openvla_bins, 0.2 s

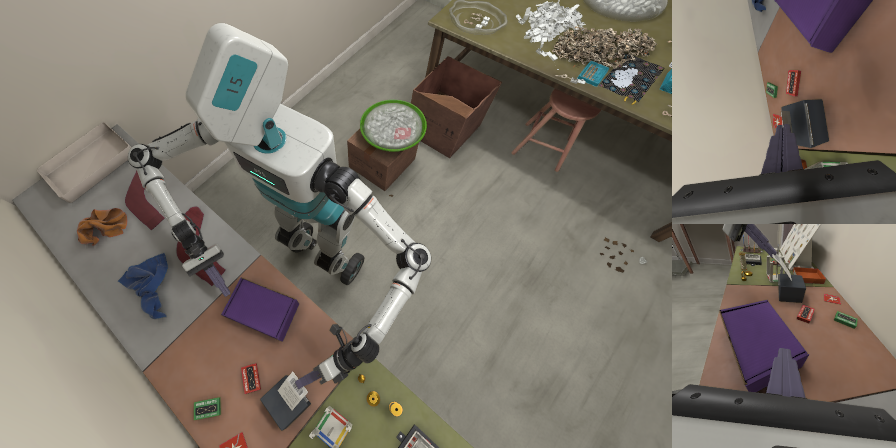R -395 244 1193, 47 85 25, -84 52 -18, 0. L -107 484 1014, -72 56 41, 49 0 87, 0. Base. Camera 1280, -7 -43 -90

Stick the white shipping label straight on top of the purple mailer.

128 128 128 128 128 128 0 117 114 135 129 136 144 0 128 128 128
